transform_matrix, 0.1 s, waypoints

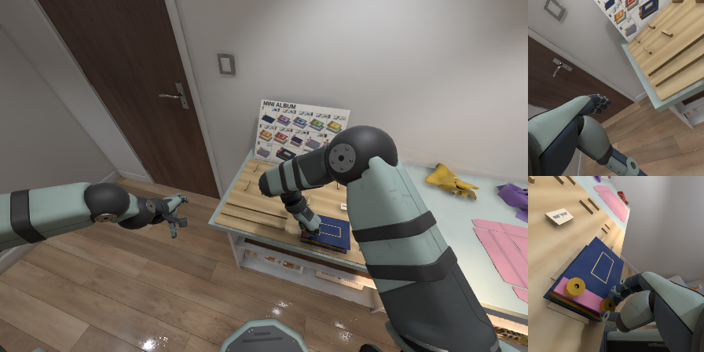R 420 -167 67, 0 -1 -100, -61 -79 1, 17, tips 12 23 104, 20 52 105, 5 51 105, -8 37 46. L 458 247 117, -1 1 -100, -100 -1 1, 81, tips 13 25 94, 18 -104 95, 4 -105 96, -11 -105 93. Base. Camera 136 -3 617, 71 -4 -71, -6 -100 0
right matrix: 0.795 -0.607 0.000 0.420 -0.607 -0.795 -0.008 -0.167 0.005 0.007 -1.000 0.067; gripper: 0.017; thumb: 0.012 0.023 0.104; index: 0.020 0.052 0.105; middle: 0.005 0.051 0.105; ring: -0.008 0.037 0.046
left matrix: 0.009 -1.000 -0.012 0.458 -1.000 -0.009 0.007 0.247 -0.007 0.012 -1.000 0.117; gripper: 0.081; thumb: 0.013 0.025 0.094; index: 0.018 -0.104 0.095; middle: 0.004 -0.105 0.096; ring: -0.011 -0.105 0.093
base: 0.000 0.000 0.000

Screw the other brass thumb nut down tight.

right matrix: 0.377 -0.926 -0.008 0.420 -0.926 -0.377 0.001 -0.167 -0.004 0.007 -1.000 0.067; gripper: 0.002; thumb: 0.014 0.037 0.100; index: 0.019 0.045 0.103; middle: 0.005 0.045 0.102
left thumb: 0.013 0.026 0.094; index: 0.018 -0.103 0.095; ring: -0.011 -0.104 0.093
base: 0.000 0.000 0.001
